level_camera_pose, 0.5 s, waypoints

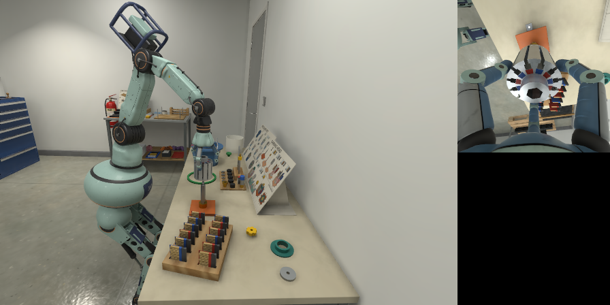R -97 375 919, 0 100 1, 75 0 -66, 77, tips 0 -46 146, 41 24 147, -39 23 146. Base. Camera 612, 2 33 95, 100 -5 0
R476594480500600501575500434077t500500500i500500500m500500500 B500500500

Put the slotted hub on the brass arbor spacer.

R476614479501600501575500434062t500528492i463479486m535481487
